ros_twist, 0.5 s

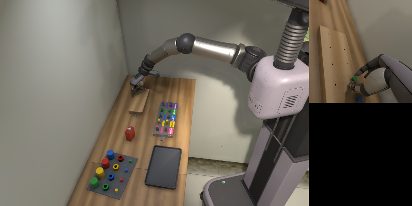R 546 -457 41, 4 1 -100, 96 26 4, 9, tips 13 24 104, 12 55 106, 6 36 62, -8 34 55. Base. Camera 611 619 889, -11 -74 -66, -98 20 -6

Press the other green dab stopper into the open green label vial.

twist: {linear: {x: 0.000, y: 0.000, z: 0.000}, angular: {x: 0.00, y: 0.00, z: 0.00}}
gripper: {position: 0.001}
thumb: {thumb_x: 0.000, thumb_y: 0.011, thumb_z: 0.000}
index: {index_x: 0.003, index_y: -0.019, index_z: 0.002}
middle: {middle_x: 0.000, middle_y: 0.000, middle_z: 0.000}
ring: {ring_x: 0.000, ring_y: 0.000, ring_z: 0.000}
cmd_vel: {linear: {x: 0.000, y: 0.000}, angular: {z: 0.000}}
